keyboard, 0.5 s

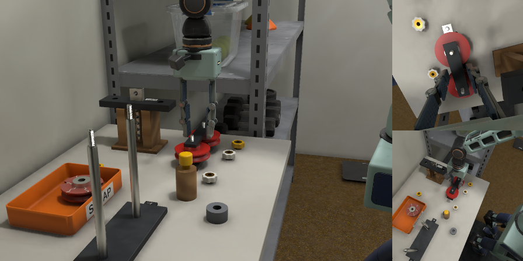R 0 333 945, 0 100 0, -96 0 29, 41. Base. Camera 405, 0 34 94, 100 1 0

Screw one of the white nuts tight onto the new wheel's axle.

> d7 r37 s46 q11 z3
